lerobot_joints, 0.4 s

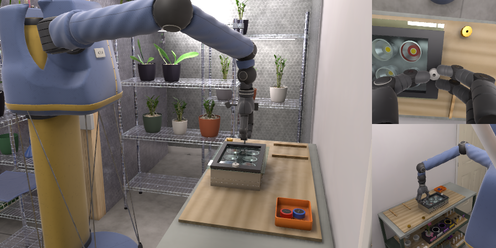R joints 99 25 -113 94 -71 7 72, 802 -97 115, 0 0 -100, 6 100 0, 10, tips 0 -19 158, 15 14 160, -15 14 160. Torso joints 757. Base. Camera 870 -1510 551, -21 94 -26, 98 22 -1
{"j1.pos": 99.5, "j2.pos": 25.0, "j3.pos": -113.1, "j4.pos": 94.2, "j5.pos": -70.6, "j6.pos": 6.7, "j7.pos": 71.9, "grip.pos": 7, "thumb_x.pos": 0.0, "thumb_y.pos": -18.8, "thumb_z.pos": 158.4, "index_x.pos": 15.2, "index_y.pos": 14.3, "index_z.pos": 160.2, "middle_x.pos": -15.2, "middle_y.pos": 14.1, "middle_z.pos": 160.1, "t1.pos": 756.9, "forward.pos": 0.0, "left.pos": 0.0, "turn_left.pos": 0.0}

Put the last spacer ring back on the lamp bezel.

{"j1.pos": 99.0, "j2.pos": 25.0, "j3.pos": -113.2, "j4.pos": 94.0, "j5.pos": -70.4, "j6.pos": 6.5, "j7.pos": 71.7, "grip.pos": 0, "thumb_x.pos": 0.0, "thumb_y.pos": -14.8, "thumb_z.pos": 156.4, "index_x.pos": 15.2, "index_y.pos": 10.2, "index_z.pos": 158.1, "middle_x.pos": -15.2, "middle_y.pos": 10.2, "middle_z.pos": 158.0, "t1.pos": 756.9, "forward.pos": 0.1, "left.pos": 0.0, "turn_left.pos": 0.0}
